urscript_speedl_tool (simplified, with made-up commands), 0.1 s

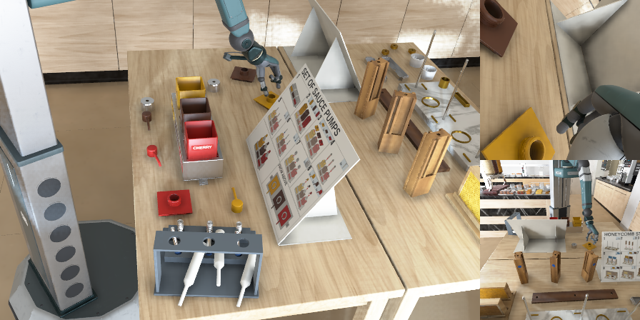R 167 866 1423, 27 94 -22, 64 0 77, 33, tips 15 14 124, 15 80 125, 6 44 75. Base. Camera 1723, 4 64 77, 100 -7 0

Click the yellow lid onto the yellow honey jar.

speedl(in_tool([0.024, 0.000, 0.078, -0.01, -0.05, -0.04]), a=5)
rq_move(166)
set_thumb([0.000, 0.000, 0.000])
set_index([0.000, 0.000, 0.000])
set_middle([0.000, 0.000, 0.000])
set_base([0.000, 0.000, 0.00])
